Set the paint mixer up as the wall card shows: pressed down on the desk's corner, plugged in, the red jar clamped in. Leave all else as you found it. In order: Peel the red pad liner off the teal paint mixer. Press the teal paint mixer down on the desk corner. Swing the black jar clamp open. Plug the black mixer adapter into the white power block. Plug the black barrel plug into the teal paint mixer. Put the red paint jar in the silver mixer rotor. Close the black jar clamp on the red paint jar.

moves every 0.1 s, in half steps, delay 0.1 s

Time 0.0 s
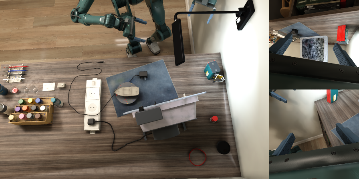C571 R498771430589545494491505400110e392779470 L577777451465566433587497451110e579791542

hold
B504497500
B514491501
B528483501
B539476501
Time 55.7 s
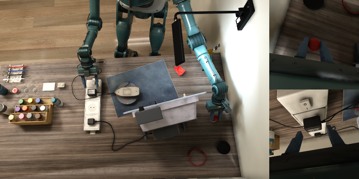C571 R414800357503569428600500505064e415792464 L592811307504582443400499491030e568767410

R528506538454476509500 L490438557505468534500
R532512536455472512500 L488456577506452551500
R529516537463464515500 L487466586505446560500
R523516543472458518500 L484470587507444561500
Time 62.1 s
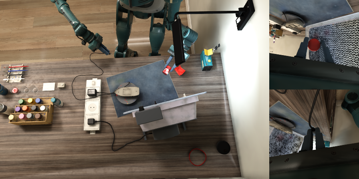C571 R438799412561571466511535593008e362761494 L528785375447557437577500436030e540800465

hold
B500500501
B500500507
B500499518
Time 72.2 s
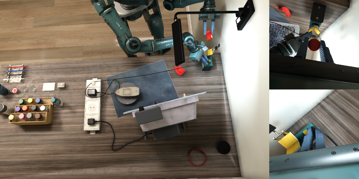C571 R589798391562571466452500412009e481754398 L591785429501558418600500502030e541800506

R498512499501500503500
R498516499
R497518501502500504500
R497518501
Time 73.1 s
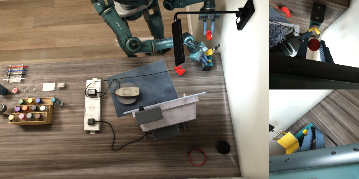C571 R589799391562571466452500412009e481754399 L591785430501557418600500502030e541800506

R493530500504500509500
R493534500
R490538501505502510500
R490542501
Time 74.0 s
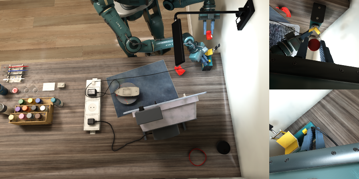C571 R589800391562571466452500412009e481755399 L591785430501557418600500502030e541800506

R501500498500500500500
R501498498
hold
hold
R501498498500500500513
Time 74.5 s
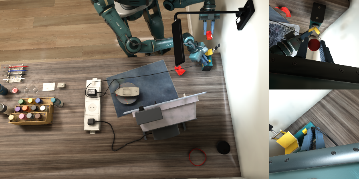C571 R589800391561571466452500412009e481754399 L591784429501558418600500502030e541800506

hold
R500500500
hold
R493496503
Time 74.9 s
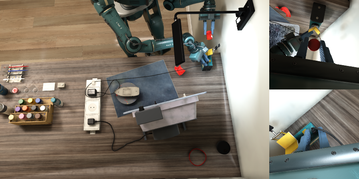C571 R590799390561571466452500412022e481754399 L591784429501558418600500502030e541800506

R483484508
R472468515498498499500
R460458522499496497500
R453456530497484489500 L501506484
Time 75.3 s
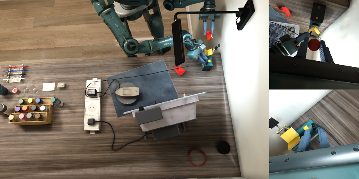C571 R585795393562571467453500412022e478754396 L591785429501558418600500502030e541800506

R448462534496466476500 L504516455500504500500
R444468538495454471500 L505524439
R442470544494448468500 L505530442500504500500
R448472543493452470500 L504532455
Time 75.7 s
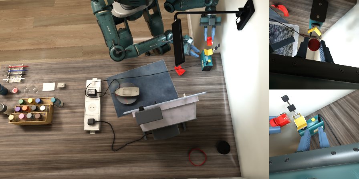C571 R573786401580557483478502402022e461754387 L592789419499558418600500499030e542799502

R458478533494462475500 L502534473e498500503
R473488521498476485500 L500528488e501502517
R489494510500490493500 L499514497
hold
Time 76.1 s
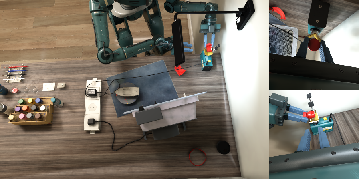C571 R565782407590544502502500400022e444753384 L592795414499558418600500498030e542799501

R500502500 L500500500
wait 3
L502502501
L502506501
L500510500
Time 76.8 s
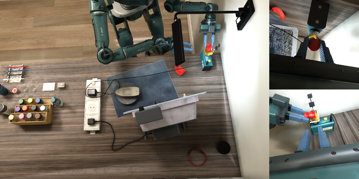C571 R565782407590543502502500400022e444754384 L592795414499558418600500498030e542800502

L500510500
L501510498
L503510499499500502500
hold
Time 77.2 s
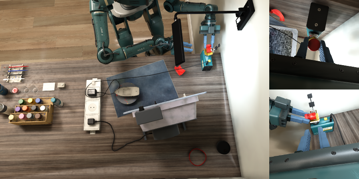C571 R565782407590543502502500400022e444754384 L592797414498557418600500498030e541800502

L500500500
hold
L500500500501500498500
hold
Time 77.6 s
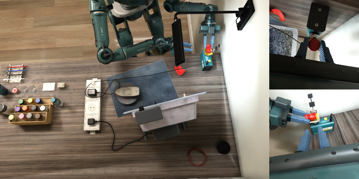C571 R565782407590543502502500400022e444754384 L592798414498557418600501498030e541800502

hold
hold
R500500500500500500512 L502500501500500500514
hold
hold
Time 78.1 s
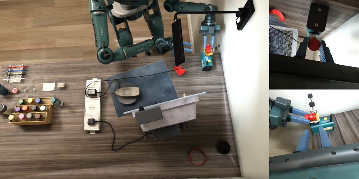C571 R565782407590543502502500400032e444754384 L592798414498557418600500498036e541800502

hold
L500496504
L500486519
R504500500 L498476534
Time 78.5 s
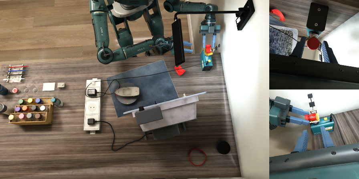C571 R565782407590543502502500400034e444754384 L592797415498557418600500498044e541800502

R522496502499500497500 L499472539
R544492501500500493500 L499472539
R566490501500500488500 L499472539
R579486502501500487500 L500474535
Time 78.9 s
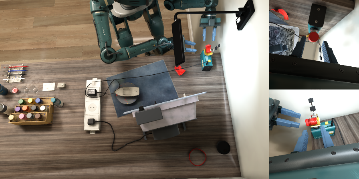C571 R572781407592540502502500400034e448754385 L592791424499557418600500498044e542800506

R585484503501500487500 L501486522
R583486502501500487500
R578490503500500488500 L500500500
R569494503499500490500
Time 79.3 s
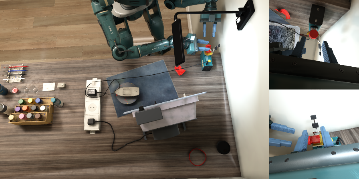C571 R590778408595531503502501400034e463757390 L592788428499557418600500498044e543800508

R558498501
R548502502
R537502502
R523502500
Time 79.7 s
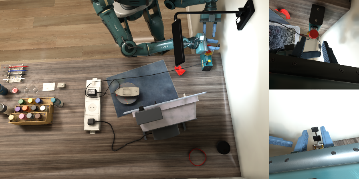C571 R603778408596528503503500400034e475756395 L592788428499557418600500498044e543800508

R511502497
R503500499
hold
hold
hold
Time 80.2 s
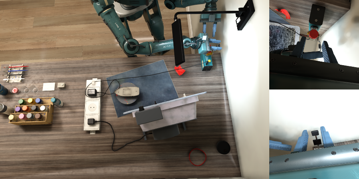C571 R605778408596528502502500400034e478754396 L592788428499557418600500498044e543800508

hold
R500502500
hold
hold
R500500500500500500466
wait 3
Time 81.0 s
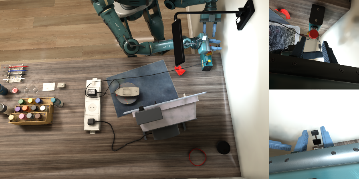C571 R605778408596528502502500400034e478755396 L592788428499557418600500498044e543800508

hold
hold
hold
R493500500
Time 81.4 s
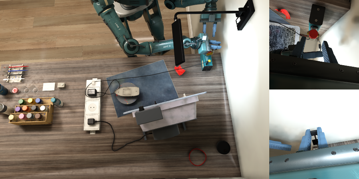C571 R605778408596528502502500400017e478755396 L592788428499557418600500498044e543800508

R484500499e483514497
R469500500501500503500
R456502499499500509500
R452508498499500513500
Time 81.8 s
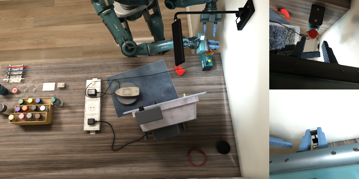C571 R601777408596528503503500400017e475757396 L593788428498557418600500498044e543800508

R450514497499500516500
R450520497500500519500
R453526497499500521500
R461532499497500520500
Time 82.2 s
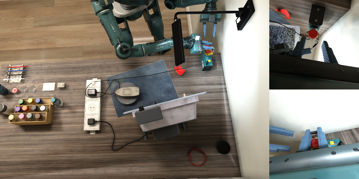C571 R592780408593537503503501400018e469753390 L592788428498557418600500498044e543800508

R472536499498500518500
R484528499500500512500
R493518500499500509500
R497510501
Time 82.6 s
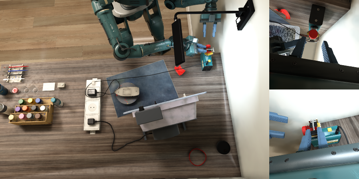C571 R586789407588548502502501400017e466749388 L593788428498557418600500498044e543800508

hold
hold
R497502501499500502517
hold
